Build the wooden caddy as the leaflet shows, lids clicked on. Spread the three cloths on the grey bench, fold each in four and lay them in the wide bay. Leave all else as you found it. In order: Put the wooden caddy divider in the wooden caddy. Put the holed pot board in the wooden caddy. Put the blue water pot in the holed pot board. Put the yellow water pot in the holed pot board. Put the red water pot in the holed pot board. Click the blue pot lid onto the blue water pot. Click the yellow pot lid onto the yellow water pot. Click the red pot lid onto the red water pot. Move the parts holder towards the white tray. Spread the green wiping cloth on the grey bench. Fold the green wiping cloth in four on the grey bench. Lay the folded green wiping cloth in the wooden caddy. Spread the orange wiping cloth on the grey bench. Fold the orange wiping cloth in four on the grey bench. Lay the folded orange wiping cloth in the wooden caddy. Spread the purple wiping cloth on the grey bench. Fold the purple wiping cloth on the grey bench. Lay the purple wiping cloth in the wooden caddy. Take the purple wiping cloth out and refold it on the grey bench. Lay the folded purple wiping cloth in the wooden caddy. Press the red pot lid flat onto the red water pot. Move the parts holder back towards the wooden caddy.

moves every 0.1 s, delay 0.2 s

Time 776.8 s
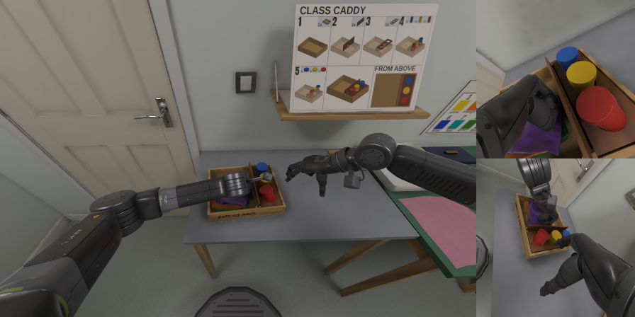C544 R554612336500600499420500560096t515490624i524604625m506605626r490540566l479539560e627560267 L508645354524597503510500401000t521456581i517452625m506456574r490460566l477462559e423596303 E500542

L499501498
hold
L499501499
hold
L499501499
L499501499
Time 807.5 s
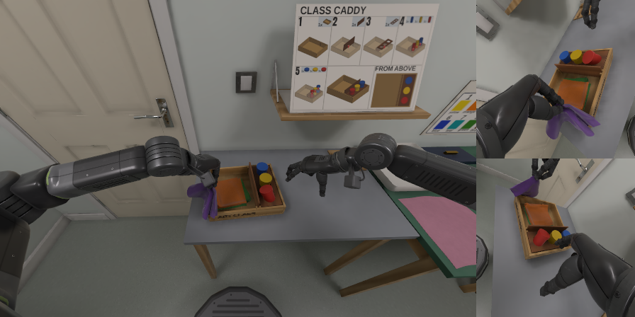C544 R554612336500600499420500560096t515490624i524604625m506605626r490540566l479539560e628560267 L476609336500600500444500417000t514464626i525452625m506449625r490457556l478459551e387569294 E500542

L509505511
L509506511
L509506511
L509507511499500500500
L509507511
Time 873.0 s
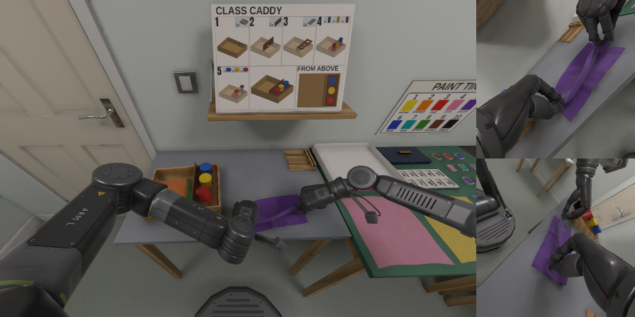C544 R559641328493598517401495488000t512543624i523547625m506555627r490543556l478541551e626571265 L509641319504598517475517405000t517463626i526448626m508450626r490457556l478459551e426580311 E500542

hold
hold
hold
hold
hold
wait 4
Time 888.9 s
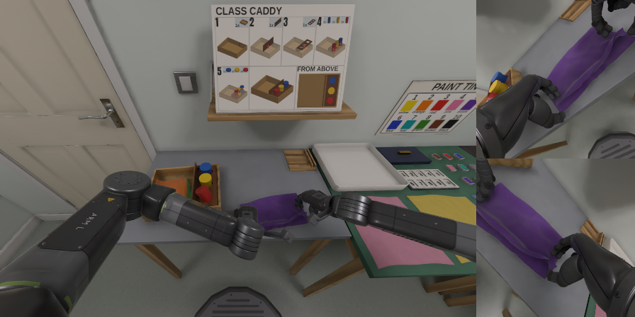C544 R561647330501600500467500594034t515522624i523571625m506571625r490540566l479539559e628573261 L508647316500600502492502400034t515478625i524429625m506429626r490460566l479461560e430586310 E500542

hold
hold
R499499498i500499500m500499500 Lt500498500i500501500m500502500
Rt500504500i500495500m500495500 Lt500494500i500505500m500506500
R500499497
R500499497t500504500i500495500m500495500 Lt500495500i500505500m500506500
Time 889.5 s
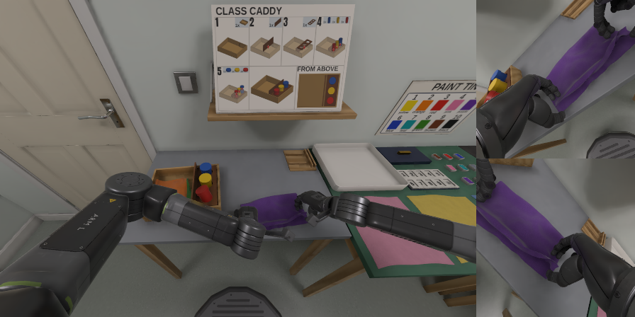C544 R561648329501600500467500594033t515523624i523571625m506571625r490540566l479539559e627573261 L509648316500600501494501400032t515477625i524430625m506430626r490460566l479461560e431586309 E500542

R500499496t500504500i500495500m500495500 L499500500t500495500i500505500m500506500
R500499496500500501500t500504500i500495500m500495500 L499500500500499500500i500505500m500506500
R500499497t500504500i500495500m500495500 Lt500496500i500505500m500506500
R500498497t500504500i500495500m500495500 Lt499495500i500505500m500506500
R499498497t500504500i500495500m500495500 L499499500t499495500i500505500m500506500
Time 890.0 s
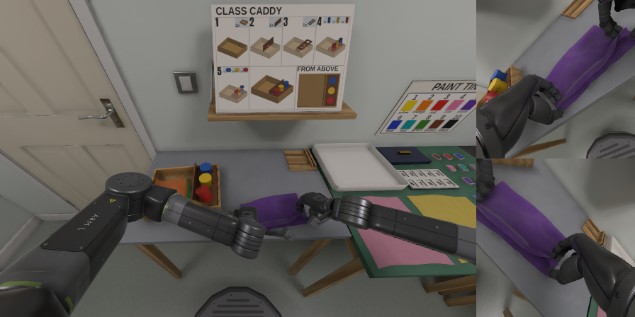C544 R561648328500600500467500594018t515529624i523562625m506562625r490540566l479539559e628573260 L509648316500600501495501400015t516469625i524438625m506440626r490460566l479461560e431587309 E500542

R500499497t500504500i500495500m500495500 Lt500495500i499505500m500506499
R500499497t500504500i500495500m500495500 Lt500495500i499505500m500506499
Rt500504500i500494500m500495500 Lt500495500i500506500m500506500
Rt499504500i500494500m500494500 Lt500495500i500506500m500505500
Rt499504500i500494499m500494500 Lt500493500i500506499
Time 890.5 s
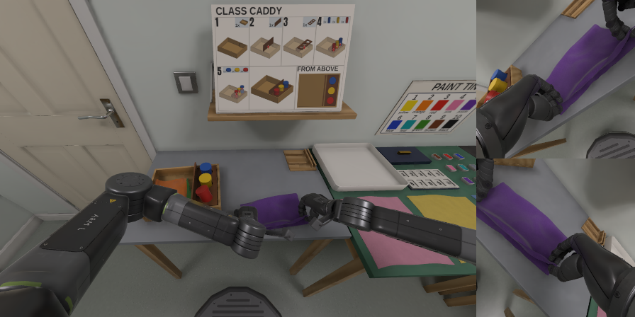C544 R561648327500600500467500594005t516535624i524555626m506555626r490540566l479539559e628572259 L509648316500600500495500400000t515462625i524445626m507449625r490460566l479461560e431587309 E500542

Rt500505500i500495499m500495500 Li500505498
R499499499t500506500m500496499 Li500502499
Rt500505499 Lt500489496i498505498m499505497r500500499l500500499
Rt501511496i498495498m499493496r500501498l500500499 Lt501485494i497508497m499508496r500500497l501500497
Rt501515494i497493497m498491495r500500497l501500497 Lt501483494i497509497m499509496
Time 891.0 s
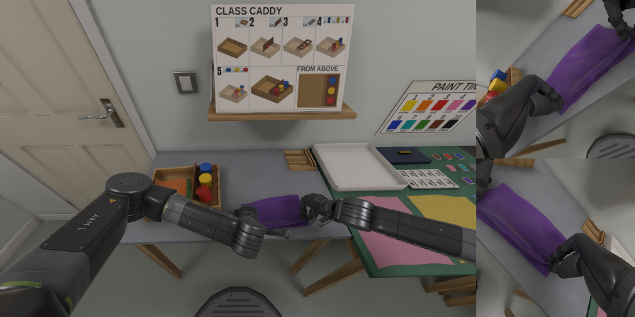C544 R561648327500600500467500594000t515537626i524549625m507550627r490540566l479539559e628572259 L509648316500600501495501400000t515459626i525451625m507451627r490460566l479461560e431587309 E500542

Rt501517494i497492497m498490495r500500497 Lr500500497l501499497
Rr500500497l501501497 Lm498508495r500500497
Rr500500497 L499499500499500500500r500500497l501500498
R499498500499500500500r500500497l500500498 L499498501498500500500r500500497l500500498e499495502
R499496500498500499500r500500497l500500498 L498496503496500500500l500500498
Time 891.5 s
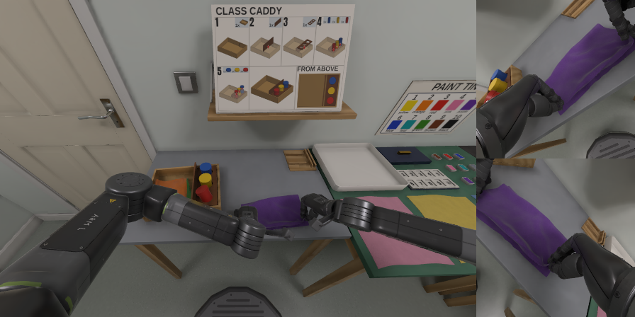C544 R561648326500600500467500594000t515539625i524548625m505546625r490540562l479540556e628572259 L509648316500600500495500400000t516459626i524453625m508452626r490460562l479460556e431587309 E500542

R499495500498500499500l500500498 L498494504494500500500r500499497l500500498
R499494500497500499500r500501497l500501498 L498493505493500500500l500499498
R499493500497500499500l500501498 L498493505493500500500
R499493500496500498500 L499493505493500500500r500499499l500499499
R499494500496500498500r499501499l500501499 L499493505493500500500l500499499
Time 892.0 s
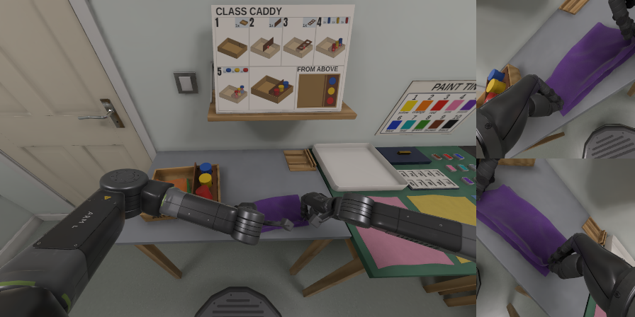C544 R561647327501600497467503594000t515539625i524548625m505546625r490540558l479540553e628572260 L508646317500600492495492400000t516458626i524453625m508452626r490460558l479460552e429584310 E500542

R499495500497500499500 L498493505493500500500t499498499i499497501m499498500r499499500l500500501
R499495500498500499500r500501499 L498494503494500500500r500500504l501501504
R500496499498500499500r500502499 L499496501496500500500r500501506l501501505
Lt500498499m499500499r500501506l500501505
Lr500500504
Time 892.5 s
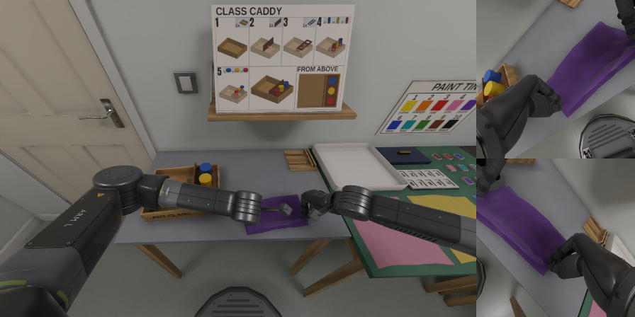C544 R562644327503600491467510594000t515539625i524548625m505546625r490542556l478542551e628571261 L508643319499598479495479402000t515459625i524450626m507450626r490459560l479460554e428582311 E500542

R499499500 Lt500497499l500501502
Lt500496499r500500501
Li500501499m500501499
hold
hold
Li500499500m500501500
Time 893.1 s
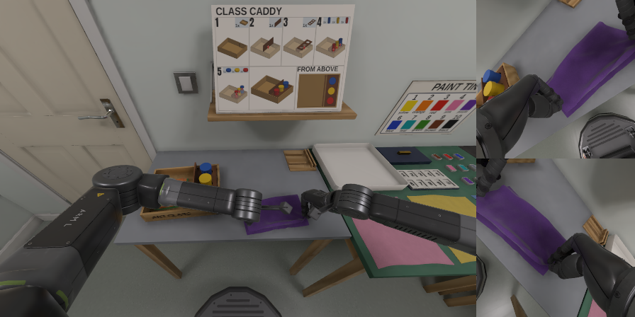C544 R562644327503599490467511594000t515539625i524548625m505546625r490543556l478542551e628571262 L508643319499598479496479402000t515458625i523450626m506449625r490460565l479461559e428582311 E500542

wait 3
Lt501497498i501498500
hold
hold
Lt501495499m500501499
Li500499500m500502499r500500499l500499499
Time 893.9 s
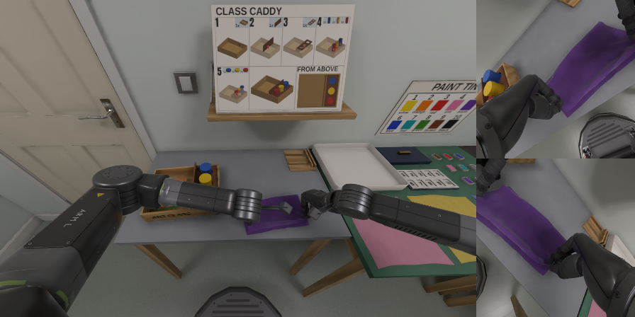C544 R562644327503599490467510594000t515539625i524548625m505546625r490543556l478542551e628571262 L508643319499598479496479402000t514460624i523452625m506450625r490460565l479461559e428582311 E500542

Lm500501500r500500498
Li501498500
Lt500496498
Lr500500501
Lt500497499
Lt500496499
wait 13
Ll501500501
hold
hold
hold
hold
hold
R499499498503500501500 L499497500501503500500t500497499i501497501m500500499
R499499497505501501500 L500495501502505500500t500502500i502492502m500495500
R499500495508501502500 L500493502504507499500t500511500i502485502m500486501r500500501l500501501
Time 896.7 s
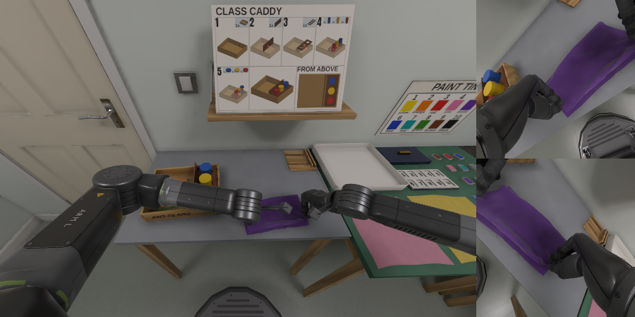C544 R562644327503599490467510594000t515539625i524548625m505546625r490543556l478542551e628571262 L508643319499598479496479402000t514460625i524452625m506450625r490460564l479460559e428582311 E500542

R499500494510501503500 L500491502505509499500t500516500i501480501m500487501r500500502
R500501493511502504500 L500490502505510498500t500514500m500487500e494490502
R499501493511502504500 L500490502505510498500i499491499
R499502493511502503500 L500491503505509499500t501502500i499497499
R499502494511501503500 L500491503505509499500m500498500
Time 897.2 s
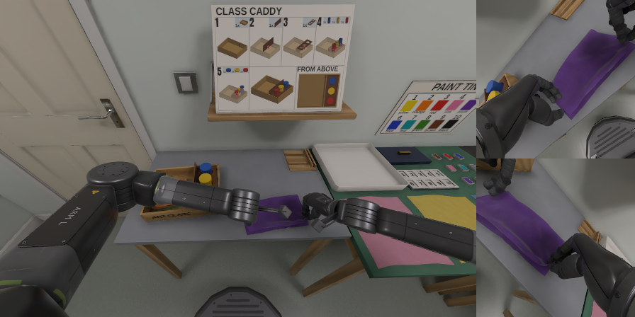C544 R561644325499600504469496595000t515539625i524548625m505546625r490543556l478542551e630571256 L508640321498599485482485403024t514474625i525433627m506435626r490460566l479461560e426578311 E500542

R500503494511501503500 L500491502504510499500
R499503493511501503500 L500491502504510498500
R499504492511502504500 L500491503505510498500
R499504493510502503500 L499491502505509499500
R499504495508501502500 L499492501504507499500
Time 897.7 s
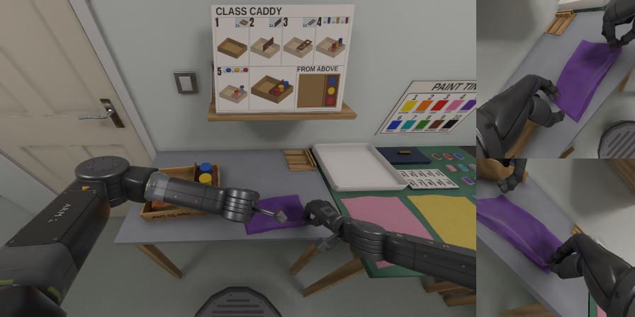C544 R561646323494597524472476593000t515539625i524548625m505546625r490543556l478542551e631572249 L509635323499600494465494406030t515476625i524430626m506431625r490460566l479461560e422575312 E500542

R499502497506500502500 L499495501502505499500
R499501498504500501500 L500497501501503499500
hold
L499499500
hold
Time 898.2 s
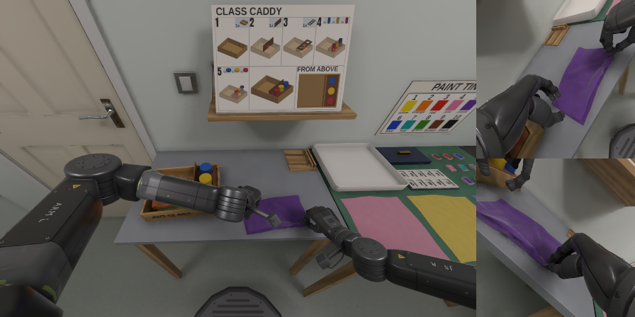C544 R561648321490593536475463589000t515539625i524548625m505546625r490543556l478542551e631574246 L509633324500600500455500411030t515476625i524430626m506431625r490460566l479461560e419573312 E500542

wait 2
R500499498t501513495i498495498m500497497r500500501
R501498497t501502498i501508502m501507500r500499502l501499503
R501498495t500490499i501515501m501519500r500499505l501497505
R501498495t500485500i500520500r500498505l500499504
R501498494i500516500m500516500l500499502
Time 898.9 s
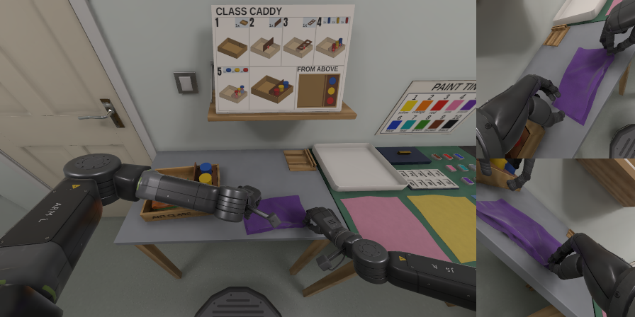C544 R561647320490593537475462589000t515539624i524551626m506550625r490542558l479541553e631574245 L509633324500600500454500411030t515476625i524430626m506431625r490460566l479461560e419573311 E500542

R502497495i499509499m500508500r500500502l500500502
R501497495t500498500m500504500r500500502
R501498497499501501500r500500502l500500502
R500499498r500500502l500500502
R499499499500500500500r500500502
